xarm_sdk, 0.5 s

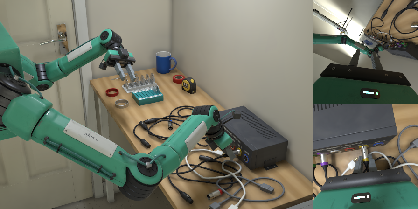R 773 -312 39, 50 -5 -86, -8 -100 1, 18. L 556 56 239, -7 -91 -42, 94 8 -34, 36. Camera -27 -1276 918, 41 77 -48, 88 -47 -1
right.set_servo_cartesian([772.7, -311.9, 38.9, 179.1, -30.4, -4.3])
right.set_gripper_position(135)
left.set_servo_cartesian([556.3, 55.9, 239.2, -140.6, 57.4, 129.9])
left.set_gripper_position(280)

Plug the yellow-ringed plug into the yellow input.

right.set_servo_cartesian([778.7, -312.8, 39.8, 179.0, -30.9, -4.3])
right.set_gripper_position(0)
left.set_servo_cartesian([556.3, 55.7, 239.1, -140.6, 57.4, 129.9])
